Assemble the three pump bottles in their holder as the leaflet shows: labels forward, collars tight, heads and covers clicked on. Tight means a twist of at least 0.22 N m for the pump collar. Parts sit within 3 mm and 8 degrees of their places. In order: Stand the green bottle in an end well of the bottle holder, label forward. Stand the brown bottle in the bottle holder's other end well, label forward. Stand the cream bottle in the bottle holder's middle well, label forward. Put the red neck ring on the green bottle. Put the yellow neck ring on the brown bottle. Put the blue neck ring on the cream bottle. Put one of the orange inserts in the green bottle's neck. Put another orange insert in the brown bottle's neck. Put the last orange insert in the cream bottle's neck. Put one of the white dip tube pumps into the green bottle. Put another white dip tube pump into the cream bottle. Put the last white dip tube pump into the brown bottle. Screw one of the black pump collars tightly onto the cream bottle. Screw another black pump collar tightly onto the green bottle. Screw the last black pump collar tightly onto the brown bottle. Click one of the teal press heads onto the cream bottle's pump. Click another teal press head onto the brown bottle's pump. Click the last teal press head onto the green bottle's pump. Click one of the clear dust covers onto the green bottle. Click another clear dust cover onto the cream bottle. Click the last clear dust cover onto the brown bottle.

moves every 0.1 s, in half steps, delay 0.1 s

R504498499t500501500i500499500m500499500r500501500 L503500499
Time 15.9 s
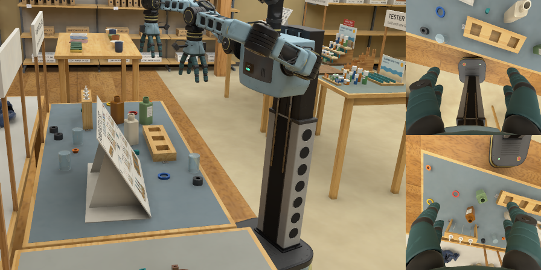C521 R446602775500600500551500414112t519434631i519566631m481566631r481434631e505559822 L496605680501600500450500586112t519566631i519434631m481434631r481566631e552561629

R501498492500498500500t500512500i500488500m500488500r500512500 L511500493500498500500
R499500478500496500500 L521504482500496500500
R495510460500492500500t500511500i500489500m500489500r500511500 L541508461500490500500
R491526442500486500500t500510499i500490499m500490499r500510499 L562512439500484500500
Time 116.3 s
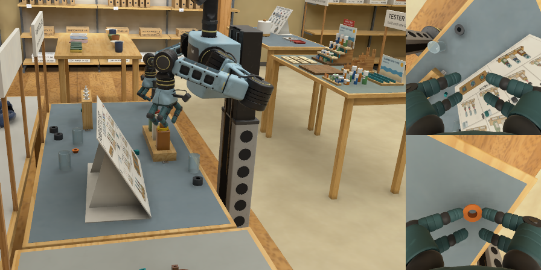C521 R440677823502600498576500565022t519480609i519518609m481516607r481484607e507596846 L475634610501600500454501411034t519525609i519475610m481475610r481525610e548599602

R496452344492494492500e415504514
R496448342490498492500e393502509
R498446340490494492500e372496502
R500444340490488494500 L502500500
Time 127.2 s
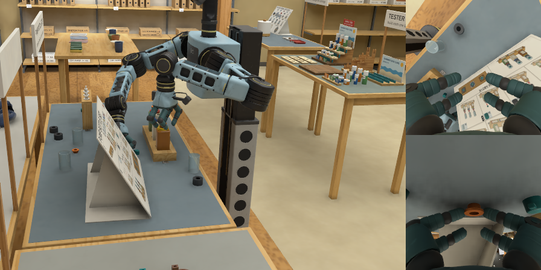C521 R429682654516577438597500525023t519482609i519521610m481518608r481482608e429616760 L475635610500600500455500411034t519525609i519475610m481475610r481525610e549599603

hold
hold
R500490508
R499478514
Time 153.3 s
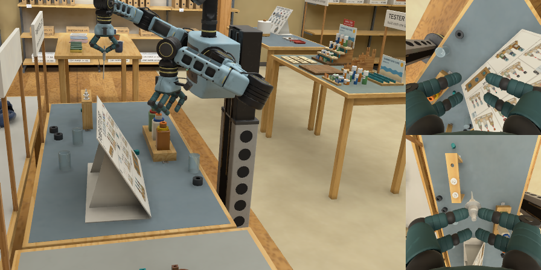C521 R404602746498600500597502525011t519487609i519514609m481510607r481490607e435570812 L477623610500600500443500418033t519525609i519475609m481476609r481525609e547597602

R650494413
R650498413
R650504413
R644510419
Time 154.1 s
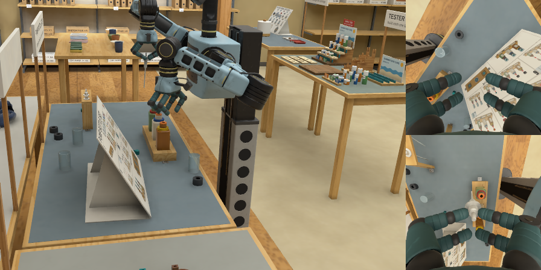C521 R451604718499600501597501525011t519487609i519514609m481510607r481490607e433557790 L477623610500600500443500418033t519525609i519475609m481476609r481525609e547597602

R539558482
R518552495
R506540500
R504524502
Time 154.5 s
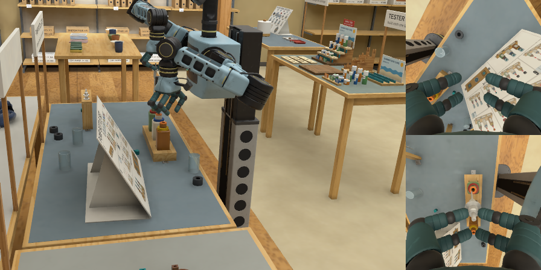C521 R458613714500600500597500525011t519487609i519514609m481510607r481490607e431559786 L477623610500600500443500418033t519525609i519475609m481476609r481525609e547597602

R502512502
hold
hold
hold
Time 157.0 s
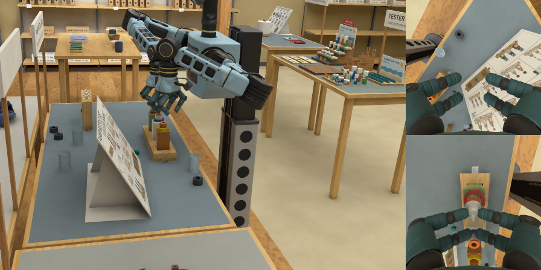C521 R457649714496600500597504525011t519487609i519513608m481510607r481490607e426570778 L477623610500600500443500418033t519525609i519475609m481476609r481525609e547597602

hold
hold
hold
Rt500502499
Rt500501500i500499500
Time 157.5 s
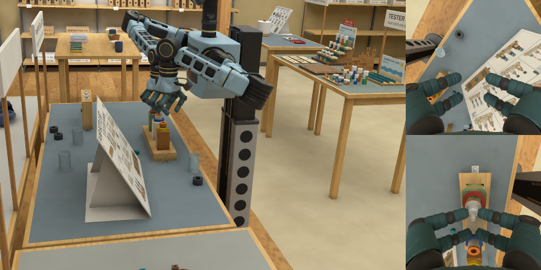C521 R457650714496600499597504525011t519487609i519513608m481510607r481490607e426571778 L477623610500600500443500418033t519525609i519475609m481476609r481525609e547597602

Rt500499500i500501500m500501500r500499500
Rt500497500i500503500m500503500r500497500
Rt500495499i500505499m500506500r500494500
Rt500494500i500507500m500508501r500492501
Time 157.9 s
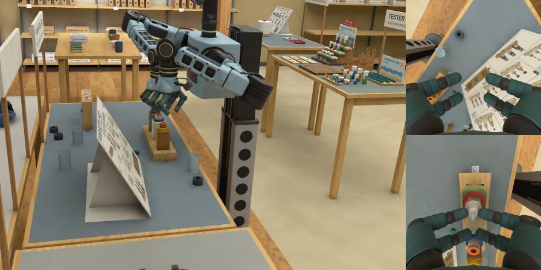C521 R457650714496600499597504525015t519485609i519515608m481512607r481489607e426571778 L477623610500600500443500418033t519525609i519475609m481476609r481525609e547597602

Rt500496500i500504501r500493502
Ri500502501m500504502r500495502
R502496502m500502501
R502484502
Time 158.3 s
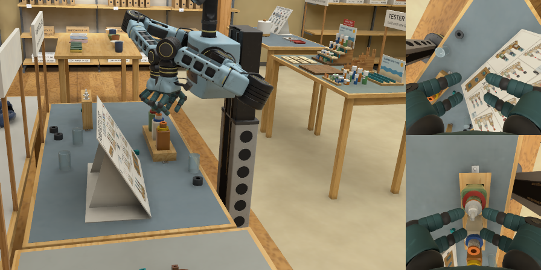C521 R457650714496600499597504525024t519480609i519520609m481519608r481481608e426571778 L477623610500600500443500418033t519525609i519475609m481476609r481525609e547597602

R500466504m500502500r500498500
R492444508
R477428513r500499500
R445426527
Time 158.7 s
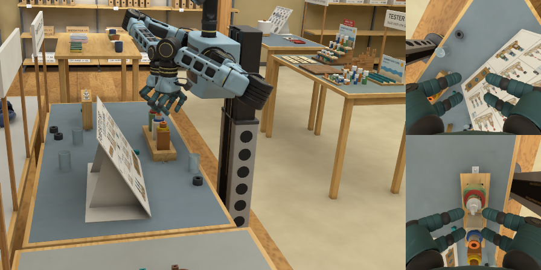C521 R456644714496600499597504525024t519480609i519520609m481520609r481480609e427568782 L477623610500600500443500418033t519525609i519475609m481476609r481525609e547597602

R408432544500500498500
R377446558
R357460567502500498500e521512597
R348474573502500498500
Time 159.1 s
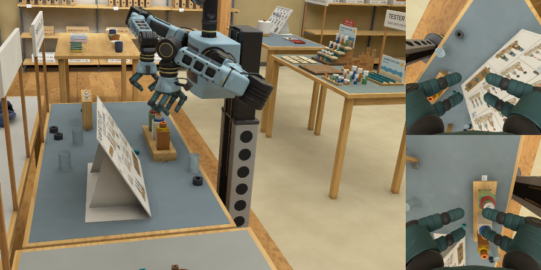C521 R440633721497600498597503525024t519480609i519520609m481521609r481479609e430569799 L477623610500600501443500418033t519525609i519475609m481476609r481525609e547597602

R346480573
R346486575502500500500
R344492574502500500500
R346496573
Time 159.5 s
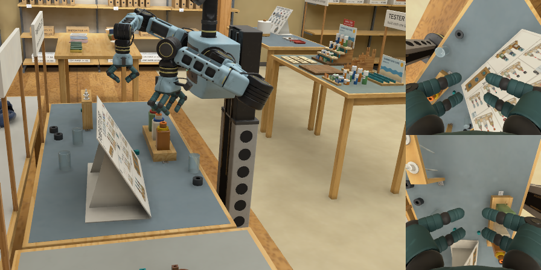C521 R414629733499600499597501525024t519480609i519520609m481521609r481479609e432573809 L477623610500600500443500418033t519525609i519475609m481476609r481525609e547598602

R352498571502502500500
R367500566
R383504558
R401508549502500502500e489506479
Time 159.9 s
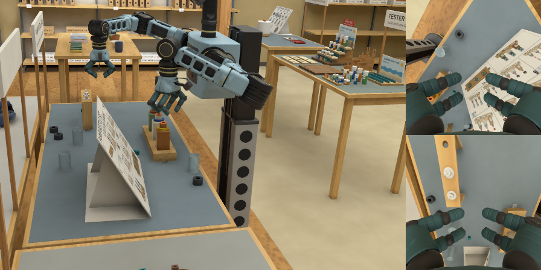C521 R389629744501600499597499525024t519480609i519520609m481521609r481479609e431576808 L477623610500600500443500418033t519525609i519475609m481476609r481525609e547598602

R422514540
R449526526
R473538515
R490540508
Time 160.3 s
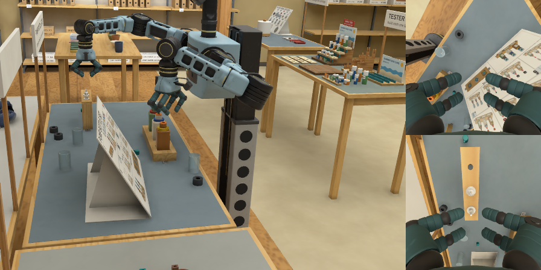C521 R376632750501600500597499525024t519480609i519520609m481521609r481479609e429577805 L477623610500600500443500418033t519525609i519475609m481476609r481525609e547598602

R496530504
hold
R502506502
hold
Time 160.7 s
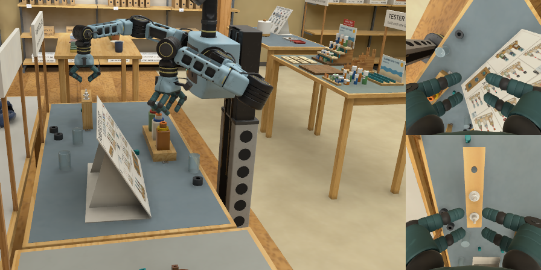C521 R375637751500600500597500525024t519480609i519520609m481521609r481479609e429579805 L477623610500600500443500418033t519525609i519475609m481476609r481525609e547598602

hold
hold
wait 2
R504510502
R504524502
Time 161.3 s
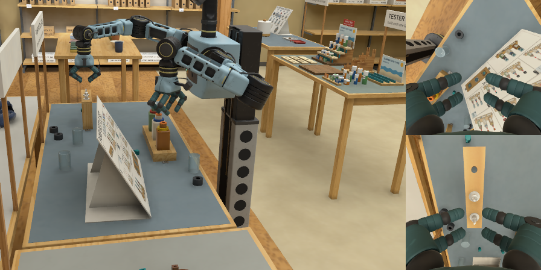C521 R375637751500600500597500525024t519480609i519520609m481521609r481479609e429579805 L477623610500600500443500418033t519525609i519475609m481476609r481525609e547598602

R504546502
R504560504
R504566504
R504558504
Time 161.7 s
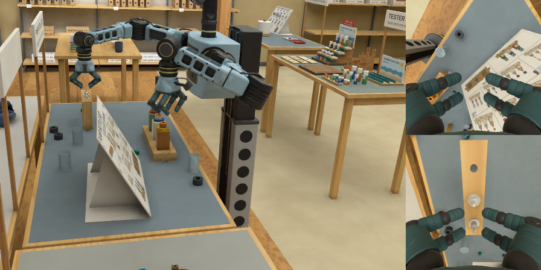C521 R375646751500600500597500525024t519480609i519520609m481521609r481479609e428583806 L477623610500600500443500418033t519525609i519475609m481476609r481525609e547598602

R504544502
R502528502
R502514500
hold
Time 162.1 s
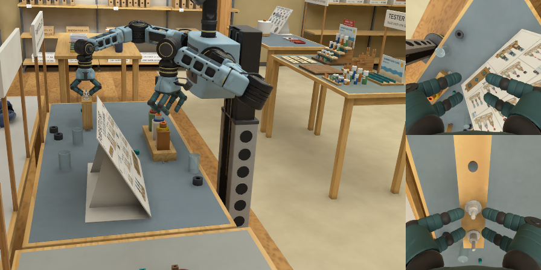C521 R376652751500600500597500525024t519480609i519520609m481521609r481479609e428585806 L477623610500600500443500418033t519525609i519475609m481476609r481525609e547598602

hold
R502500502t500505500i500495500m500496500r500505500
hold
Rt500505500i500495500m500496500
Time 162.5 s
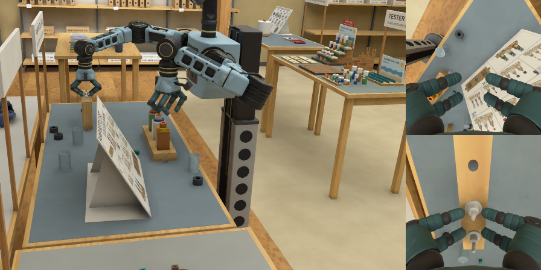C521 R376653751500600500597500525018t519483609i519517609m481518608r481482609e428585806 L477623610500600500443500418033t519525609i519475609m481476609r481525609e547598602

Rt500505500i500495500m500496500r500505500
Rm500496500r500504500
Rt500500501i500499500m500496500
Rt500501499i500498498m500499499r500501499
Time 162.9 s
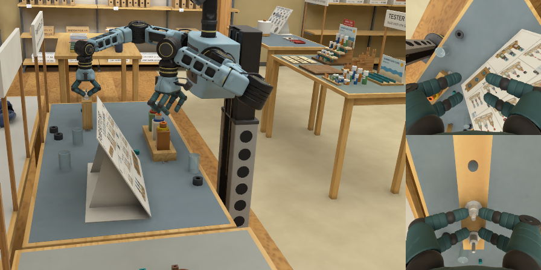C521 R376653751500600500597500525012t519486610i519514610m481514608r481487609e428585806 L477623610500600500443500418033t519525609i519475609m481476609r481525609e547598602

Rt500502498i500496497m500498498r500502498
hold
Rt500503498i500495498m500498499r500503499
hold
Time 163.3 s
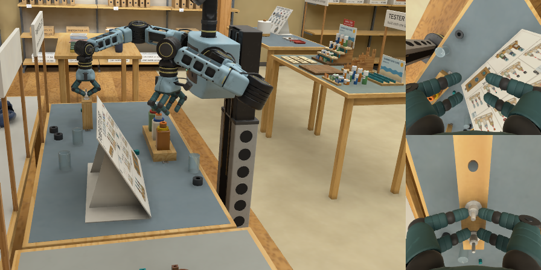C521 R376653751500600500597500525011t519487609i519514609m481513607r481489607e428585806 L477623610500600500443500418033t519525609i519475609m481476609r481525609e547598602

hold
R502486502
R502470502
R502446502
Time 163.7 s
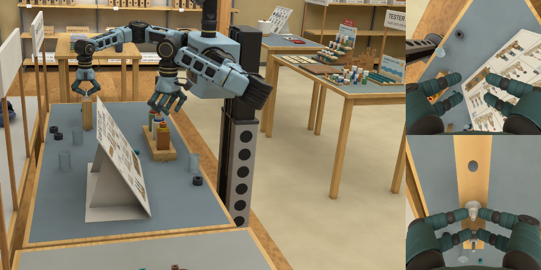C521 R376651751500600500597500525011t519487609i519513609m481512607r481490607e428584806 L477623610500600500443500418033t519525609i519475609m481476609r481525609e547598602

R502424502
R502398500e506458496
R502376500e506448490
R502366500
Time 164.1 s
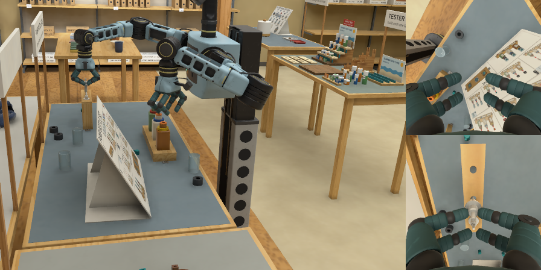C521 R376635751500600500597501525011t519487609i519513609m481512607r481490607e429578806 L477623610500600500443500418033t519525609i519475609m481476609r481525609e547598602

R506372500
R522394495
R545416486
R579436472
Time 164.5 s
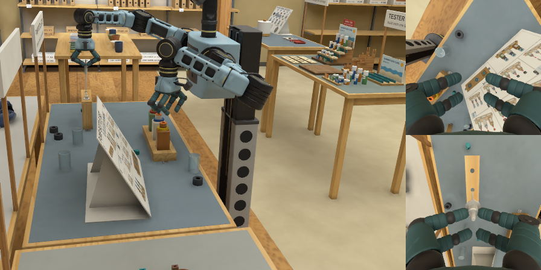C521 R379615750499600500597501525011t519487609i519513609m481512607r481490607e431571805 L477623610500600500443500418033t519525609i519475609m481476609r481525609e547598602

R610452459
R635464451
R647472447
R653480445e514474505
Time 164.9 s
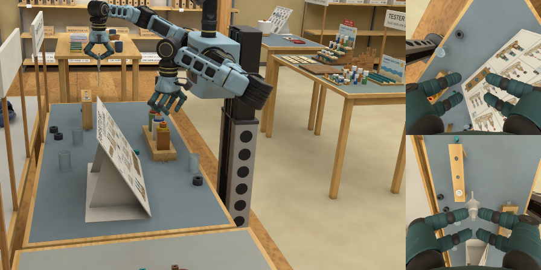C521 R399608742498600500597502525011t519487609i519513609m481512607r481490607e434567809 L477623610500600500443500418033t519525609i519475609m481476609r481525609e547598602

R655486444e510470494
R655490444e507466482
R655494443e505464472
R657496444
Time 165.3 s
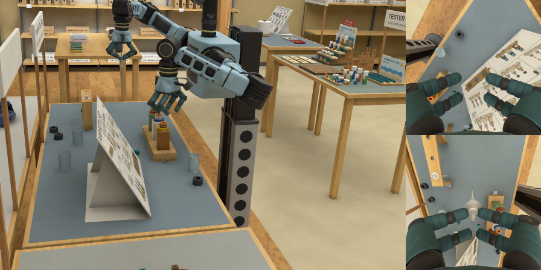C521 R425606731498600500597502525011t519487609i519513609m481512607r481490607e436561807 L477623610500600500443500418033t519525609i519475609m481476609r481525609e547597602

R657498444
R655498445
R649502447
R632506454
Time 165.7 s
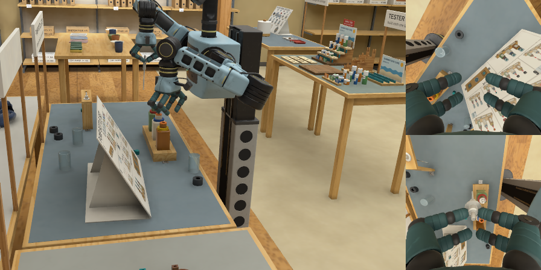C521 R452605721498600501597502525011t519487609i519513609m481512607r481490607e437553796 L477623610500600500443500418033t519525609i519475609m481476609r481525609e547597602

R612510461
R579512474
R551514484
R526510493
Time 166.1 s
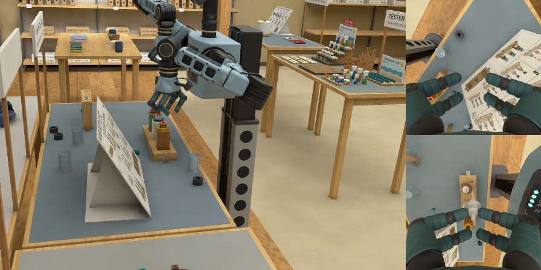C521 R467607716499600501597501525011t519487609i519513609m481512607r481490607e439548786 L477623610500600500443500418033t519525609i519475609m481476609r481525609e547597602

hold
hold
R504500502
hold
hold
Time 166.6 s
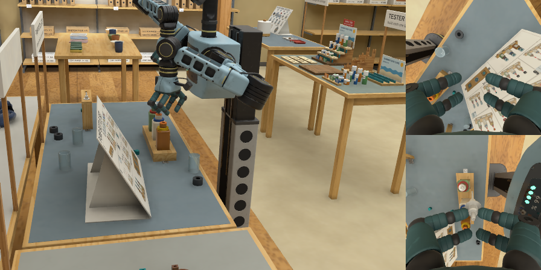C521 R468608715500600500597500525011t519487609i519513609m481512607r481490607e439548785 L477623610500600500443500418033t519525609i519475609m481476609r481525609e547597602

B502504500
B506514500
B512527500
B517538500
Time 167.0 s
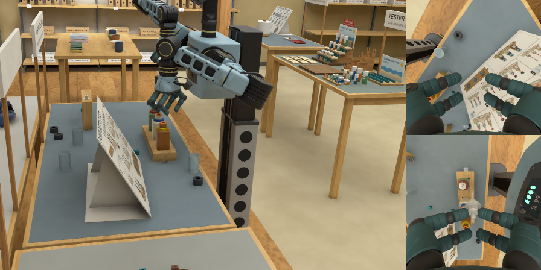C521 R468608711500600499597500525011t519487609i519513609m481512607r481490607e437548779 L476622605500600500443500418033t519525609i519475609m481476609r481525609e546597595

B519543500
B517541501
Rt500503499i500495497 B514533501
B509520500
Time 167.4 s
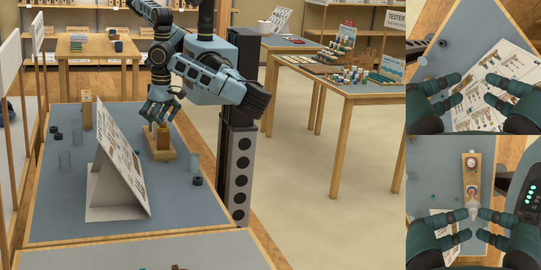C521 R464608688500600501597500525010t519487609i519513609m481512607r481490607e434548760 L473623583500600501443501418033t519525609i519475609m481476609r481525609e543597577

hold
hold
hold
hold
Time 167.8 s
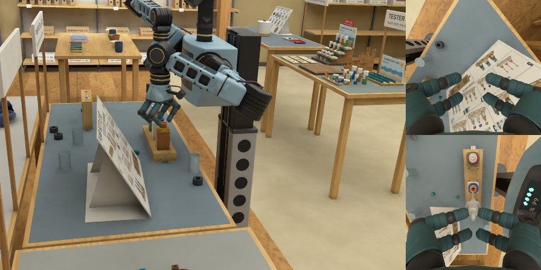C521 R464608690500600499597500525010t519487609i519513609m481512607r481490607e434548759 L473622584500600500443500418033t519525609i519475609m481476609r481525609e542597575

hold
hold
hold
hold
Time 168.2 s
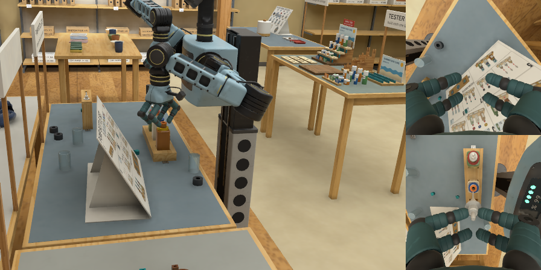C521 R464608688500600500597500525010t519487609i519513609m481512607r481490607e434548759 L473623583500600501443501418033t519525609i519475609m481476609r481525609e543597575

hold
hold
hold
R504490502
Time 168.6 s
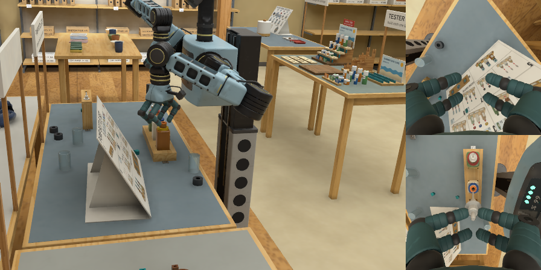C521 R464608688500600500597500525010t519487609i519513609m481512607r481490607e434548759 L473623583500600500443500418033t519525609i519475609m481476609r481525609e543597575

R506484504
R508502506
R508528504
R506544504
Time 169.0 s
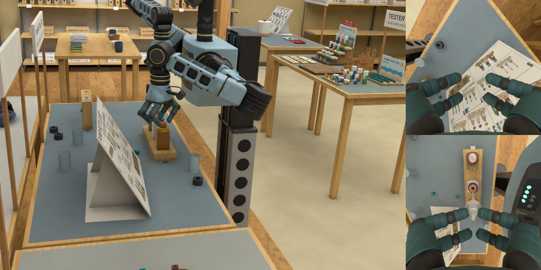C521 R465608689500600500597500525010t519487609i519513609m481512607r481490607e434548758 L473622583500600500443500418033t519525609i519475609m481476609r481525609e543597575

R504544502
R504534502
R502522502
hold
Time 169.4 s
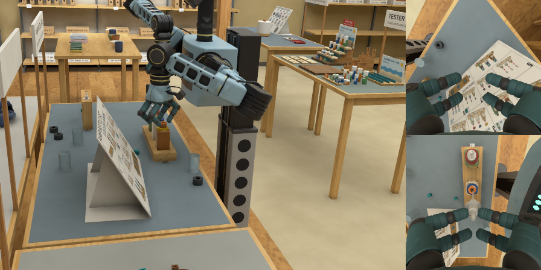C521 R465615688500600500597500525010t519487609i519513609m481512607r481490607e433549757 L473623583500600500443500418033t519525609i519475609m481476609r481525609e543597575

R502504504
hold
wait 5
R498508500
R494516498502500500500
